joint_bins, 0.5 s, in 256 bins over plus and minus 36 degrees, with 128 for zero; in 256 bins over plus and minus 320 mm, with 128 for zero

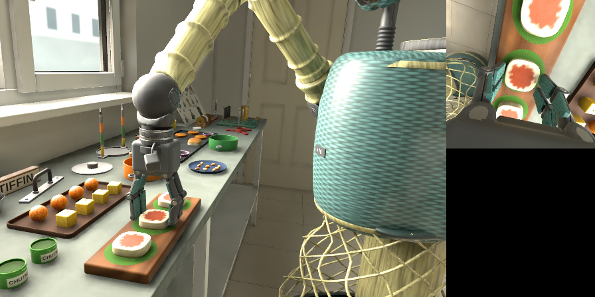R joints 137 -16 39 92 158 48 -15, 660 239 42, 0 0 -100, 93 -36 0, 67. Torso joints 475. Camera 639 855 331, -17 -95 -24, -99 16 5

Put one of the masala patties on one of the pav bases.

128 148 144 132 104 144 149 152 128
